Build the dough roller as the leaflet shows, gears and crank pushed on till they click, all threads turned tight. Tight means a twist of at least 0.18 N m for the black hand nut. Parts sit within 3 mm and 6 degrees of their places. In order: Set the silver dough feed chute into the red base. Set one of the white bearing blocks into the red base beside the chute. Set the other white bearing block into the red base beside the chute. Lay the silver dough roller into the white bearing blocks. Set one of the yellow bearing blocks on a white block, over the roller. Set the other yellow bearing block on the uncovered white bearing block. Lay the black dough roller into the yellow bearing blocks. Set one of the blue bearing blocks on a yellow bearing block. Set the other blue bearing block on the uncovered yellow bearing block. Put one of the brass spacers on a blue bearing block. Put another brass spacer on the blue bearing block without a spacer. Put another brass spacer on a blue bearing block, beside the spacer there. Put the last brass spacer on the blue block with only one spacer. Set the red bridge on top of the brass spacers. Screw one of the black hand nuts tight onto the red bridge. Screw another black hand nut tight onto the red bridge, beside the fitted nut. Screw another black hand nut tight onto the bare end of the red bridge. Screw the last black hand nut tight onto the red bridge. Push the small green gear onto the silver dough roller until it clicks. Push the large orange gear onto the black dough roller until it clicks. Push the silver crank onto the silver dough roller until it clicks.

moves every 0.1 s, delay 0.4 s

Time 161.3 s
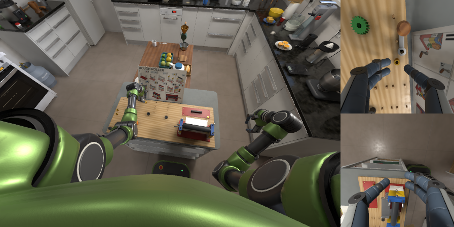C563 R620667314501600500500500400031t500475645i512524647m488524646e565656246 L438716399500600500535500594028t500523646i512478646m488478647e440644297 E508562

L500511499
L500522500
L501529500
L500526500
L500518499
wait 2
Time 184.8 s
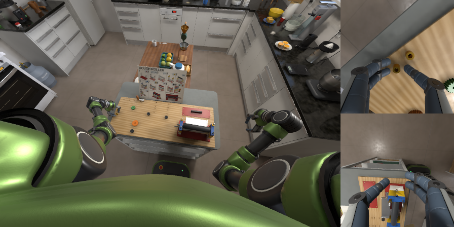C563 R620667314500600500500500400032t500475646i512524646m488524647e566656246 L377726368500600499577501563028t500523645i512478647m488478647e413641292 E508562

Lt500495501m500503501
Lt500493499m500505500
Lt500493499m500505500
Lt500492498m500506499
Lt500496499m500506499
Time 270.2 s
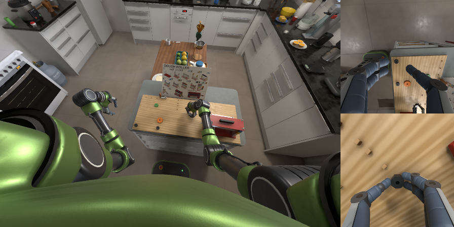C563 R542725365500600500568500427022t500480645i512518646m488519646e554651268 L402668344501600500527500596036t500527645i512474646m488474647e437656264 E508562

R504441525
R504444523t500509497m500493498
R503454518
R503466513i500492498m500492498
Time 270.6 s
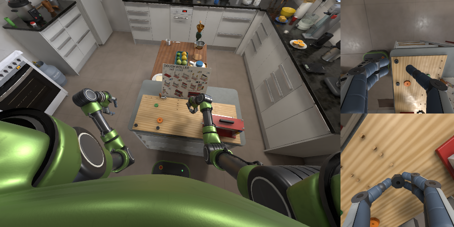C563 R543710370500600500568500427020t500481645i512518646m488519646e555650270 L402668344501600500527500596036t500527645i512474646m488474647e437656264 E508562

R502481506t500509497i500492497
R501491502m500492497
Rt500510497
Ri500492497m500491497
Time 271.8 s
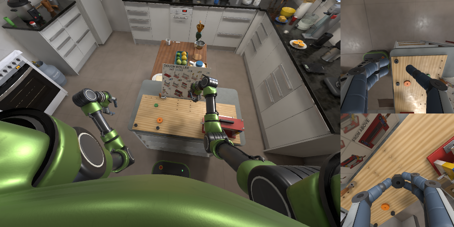C563 R545687380500600500568500427020t500481645i512517646m488519646e556645281 L403668344501600500527500596036t500527645i512474646m488474647e437656263 E508562

B485436499
B485433499
B485433500
B485435500
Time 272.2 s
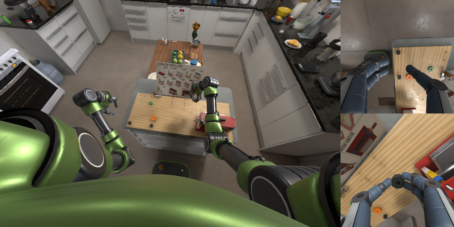C563 R546687379500600500568500427019t500481645i512517646m488519646e554645282 L404668344501600500527500596036t500527645i512474646m488474647e436656264 E508562

B486438500
B487444500
B489452500
B491463500
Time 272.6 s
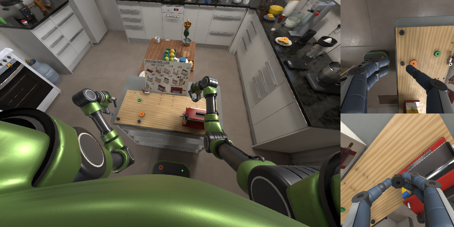C563 R544687380499600500568500427019t500481645i512517646m488519646e551645283 L402667344500600500527500596036t500527645i512474646m488474647e433656265 E508562

B494474500
B497487500
hold
hold
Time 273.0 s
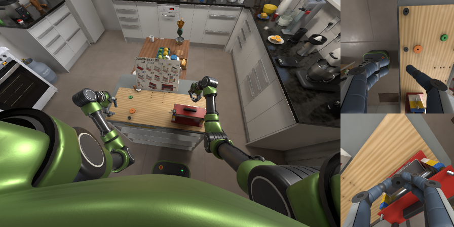C563 R543687380499600500568501427019t500481645i512517646m488519646e551645283 L401667345500600500527500596036t500527645i512474646m488474647e433656265 E508562

hold
hold
hold
hold
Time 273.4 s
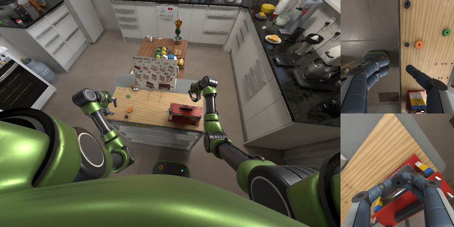C563 R543687380499600500568500427019t500481645i512517646m488519646e554645282 L401667345500600500527500596036t500527645i512474646m488474647e435655264 E508562

hold
hold
hold
hold
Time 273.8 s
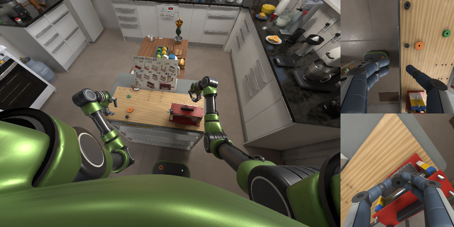C563 R544687380500600500568500427019t500481645i512517646m488519646e555645281 L402668344501600500527500596036t500527645i512474646m488474647e437656264 E508562

hold
hold
R490497494500490500500
R477495490500478500500
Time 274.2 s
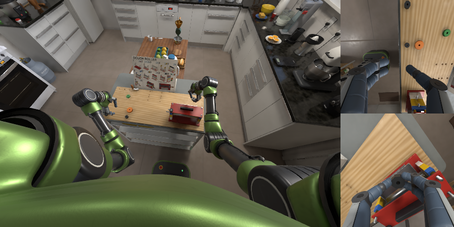C563 R544687380500600500568500427019t500481645i512517646m488519646e555645282 L402668344501600500527500596036t500527645i512474646m488474647e437656264 E508562

R460492485500463500500
R448489481500453500500
R440488478500446500500
R438487477500443500500
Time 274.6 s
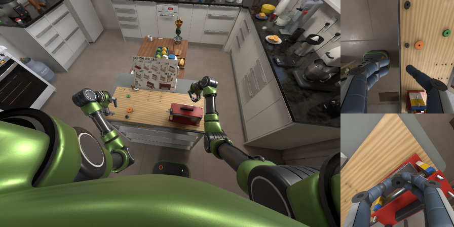C563 R542686379500600500572500431019t500481645i512517646m488519646e555645282 L402668344501600500527500596036t500527645i512474646m488474647e436656264 E508562

R439488477500443501500
R443488478500446501500
R457496483499460501500
R473504489499475501500
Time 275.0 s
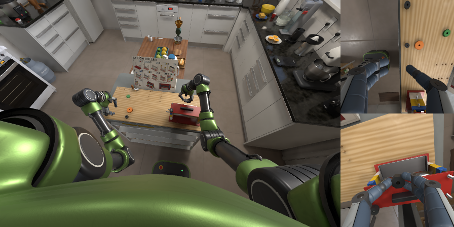C563 R525683373501600500598499479019t500481645i512517646m488519646e551643284 L402668344501600500527500596036t500527645i512474646m488474647e437656264 E508562

R489507494499489500500
R497504497
R501501498500499500500
hold
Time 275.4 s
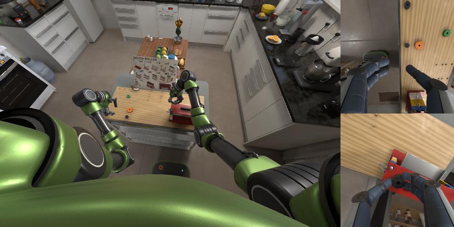C563 R507681367500600500593500536019t500481645i512517646m488519646e543639289 L402668344501600500527500596036t500527645i512474646m488474647e437656264 E508562

hold
hold
hold
hold
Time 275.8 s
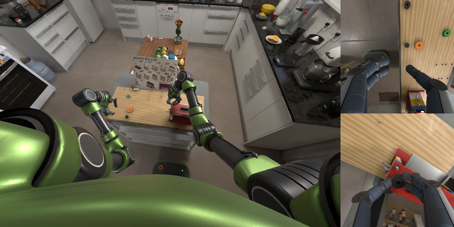C563 R505682366500600500591500542019t500481645i512517646m488519646e541638290 L402668344501600500527500596036t500527645i512474646m488474647e437656264 E508562

R501499499
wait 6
R498499505500500499500
R495500511500500498500
R494501513500500497500
R495503509
R498504504
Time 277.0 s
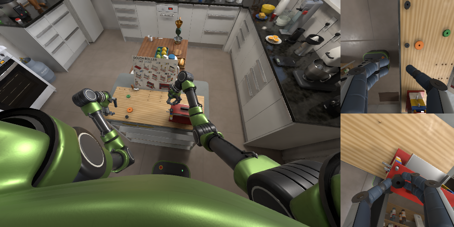C563 R505682366500600500591500541019t500481645i512517646m488519646e541638290 L402668344501600500527500596036t500527645i512474646m488474647e437656264 E508562

R500505501
R501506499
R502507498
R501505498
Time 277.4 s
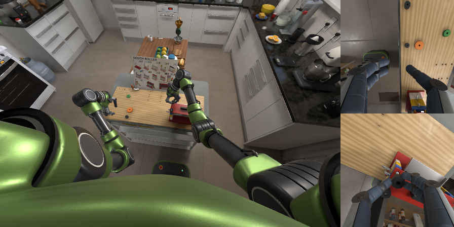C563 R503683370503600499591498542019t500481645i512517646m488519646e539635294 L402668344501600500527500596036t500527645i512474646m488474647e437656264 E508562

hold
R501501499
hold
hold
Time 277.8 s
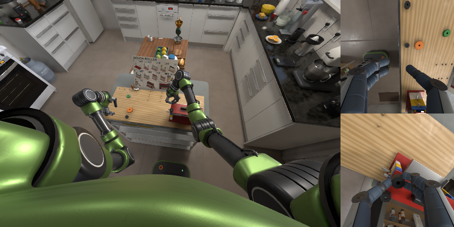C563 R503685371503600500591497542019t500481645i512517646m488519646e539635294 L402668344501600500527500596036t500527645i512474646m488474647e437656264 E508562

R501502498
R501505498500503500500
R501505499500520500500
R501503499501540500500
